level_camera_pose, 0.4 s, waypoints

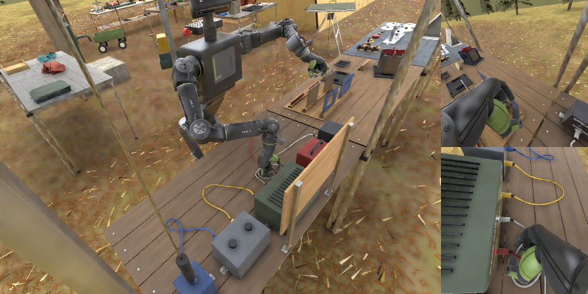R 164 785 705, 51 85 -14, -83 43 -37, 10, tips 18 29 106, 18 65 108, 6 43 74, -10 40 66, -22 39 60. L 460 559 1145, 12 88 -45, -96 0 -27, 10, tips 17 -29 106, 17 -65 108, 6 -44 74, -10 -40 66, -22 -40 59. Base. Camera 827, -7 65 76, 99 11 0
R541696426551585486417543463010t500500500i500500500m500500500r500500500l500500500 L615640536512588455404500473010t500500500i500500500m500500500r500500500l500500500 B500500500

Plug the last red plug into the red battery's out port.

R535686437551586492424540449010 L615640536512588455404500473011t500501501m500500501l500500499
